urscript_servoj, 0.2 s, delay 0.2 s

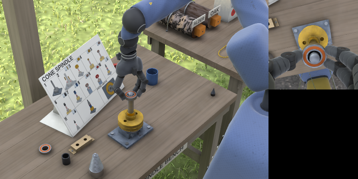R joints 124 28 -116 117 -70 24 -78, 656 -91 227, -2 -1 -100, -28 -96 2, 42, tips 0 -32 176, 15 32 178, -15 32 178. Torso joints 571. Base. Camera -255 856 1297, 53 -57 -62, -73 -69 1
servoj([2.1696, 0.4897, -2.0267, 2.0474, -1.2141, 0.4109, -1.3566])
rq_move(185)
set_thumb([0.000, -0.032, 0.176])
set_index([0.015, 0.032, 0.178])
set_middle([-0.015, 0.032, 0.178])
set_torso([0.571])
set_base([0.000, 0.000, 0.0000])

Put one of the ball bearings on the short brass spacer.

servoj([2.1074, 0.4813, -2.0596, 2.0554, -1.1746, 0.3316, -1.3432])
rq_move(210)
set_thumb([0.000, -0.005, 0.165])
set_index([0.015, 0.010, 0.171])
set_middle([-0.015, 0.010, 0.171])
set_torso([0.570])
set_base([0.000, 0.000, 0.0002])
